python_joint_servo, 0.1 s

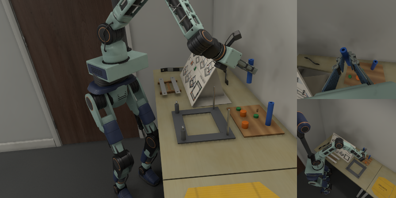R joints -17 47 -22 92 90 65 53, 649 236 209, 27 79 -55, 94 -33 -1, 17. Torso joints 383. Base. Camera 1054 -613 566, -70 55 -46, 66 75 -11
arm.servo_j([-0.299, 0.818, -0.392, 1.597, 1.566, 1.137, 0.927])
arm.gripper.move(0.017)
torso.move(0.383)
base.move(0.000, 0.000, 0.000)

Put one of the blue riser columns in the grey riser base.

arm.servo_j([-0.232, 0.846, -0.393, 1.529, 1.417, 1.320, 0.882])
arm.gripper.move(0.000)
